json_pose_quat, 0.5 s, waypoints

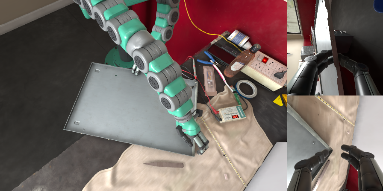R 1045 -129 818, 74 10 -67, 64 23 74, 30, tips 0 -25 145, 12 23 146, -12 23 146. L 608 -173 769, 38 -80 -46, -20 42 -89, 1, tips 0 10 145, 12 -7 146, -12 -7 146. Camera 978 -338 1395, -34 20 -92, 46 89 2
{"right": {"position": [1.045, -0.129, 0.818], "rotation": [0.287, 0.551, 0.729, 0.288], "gripper": 0.030, "thumb": [0.000, -0.025, 0.145], "index": [0.012, 0.023, 0.146], "middle": [-0.012, 0.023, 0.146]}, "left": {"position": [0.608, -0.173, 0.769], "rotation": [0.112, -0.185, 0.835, -0.505], "gripper": 0.001, "thumb": [0.000, 0.010, 0.145], "index": [0.012, -0.007, 0.146], "middle": [-0.012, -0.007, 0.146]}}

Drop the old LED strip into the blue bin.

{"right": {"position": [1.046, -0.126, 0.807], "rotation": [0.288, 0.550, 0.730, 0.286], "thumb": [0.000, -0.024, 0.146], "index": [0.012, 0.023, 0.147], "middle": [-0.012, 0.023, 0.147]}, "left": {"position": [0.608, -0.172, 0.769], "rotation": [0.112, -0.185, 0.837, -0.503], "gripper": 0.000, "thumb": [0.000, -0.002, 0.138], "index": [0.012, 0.000, 0.143], "middle": [-0.012, -0.001, 0.144]}}
